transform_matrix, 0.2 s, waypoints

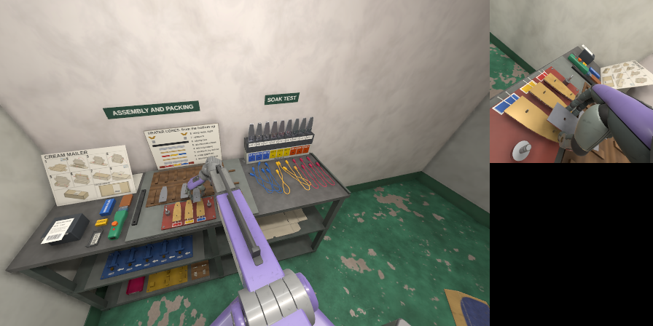R 670 -100 883, 3 3 -100, 46 89 4, 37, tips 15 20 122, 24 72 123, 6 72 123, -8 28 65, -17 31 56. Base. Camera 21 113 1618, 59 -52 -62, -66 -75 0
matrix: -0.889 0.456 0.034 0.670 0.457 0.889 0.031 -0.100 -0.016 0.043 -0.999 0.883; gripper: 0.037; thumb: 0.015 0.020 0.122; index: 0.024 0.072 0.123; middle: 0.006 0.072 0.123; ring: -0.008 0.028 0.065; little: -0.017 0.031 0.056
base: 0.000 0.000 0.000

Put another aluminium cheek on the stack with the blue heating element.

matrix: -0.891 0.454 0.014 0.609 0.454 0.890 0.039 -0.081 0.006 0.041 -0.999 0.875; gripper: 0.023; thumb: 0.016 0.030 0.120; index: 0.024 0.068 0.122; middle: 0.006 0.068 0.122; ring: -0.008 0.028 0.063; little: -0.016 0.031 0.057
base: 0.000 -0.001 0.000
